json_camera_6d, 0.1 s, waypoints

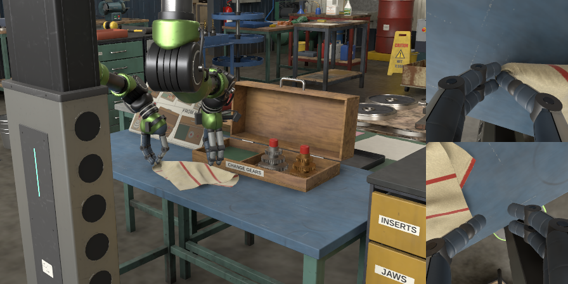R -2 44 1565, 3 97 26, 31 24 -92, 26, tips 0 -22 146, 12 21 147, -12 21 147. L -190 54 1808, 1 96 29, 91 11 -40, 0, tips 0 8 146, 12 -4 148, -12 -4 147. Base. Camera 600, -1 -96 -29
{"right": {"position": [-0.002, 0.044, 1.565], "rotation": [0.951, -0.105, 0.290, 0.307, 0.237, -0.922], "gripper": 0.026, "thumb": [0.000, -0.022, 0.146], "index": [0.012, 0.021, 0.147], "middle": [-0.012, 0.021, 0.147]}, "left": {"position": [-0.190, 0.054, 1.808], "rotation": [0.409, -0.265, 0.873, 0.912, 0.106, -0.396], "gripper": 0.000, "thumb": [0.000, 0.008, 0.146], "index": [0.012, -0.004, 0.148], "middle": [-0.012, -0.004, 0.147]}, "base": [0.000, 0.000, 0.000]}

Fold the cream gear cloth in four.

{"right": {"position": [-0.076, 0.059, 1.597], "rotation": [0.914, -0.126, 0.386, 0.405, 0.240, -0.882], "gripper": 0.026, "thumb": [0.000, -0.021, 0.145], "index": [0.012, 0.021, 0.147], "middle": [-0.012, 0.021, 0.147]}, "left": {"position": [-0.189, 0.055, 1.808], "rotation": [0.415, -0.266, 0.870, 0.910, 0.107, -0.401], "gripper": 0.001, "thumb": [0.000, -0.006, 0.140], "index": [0.012, 0.007, 0.142], "middle": [-0.012, 0.006, 0.142]}, "base": [0.000, 0.000, 0.000]}
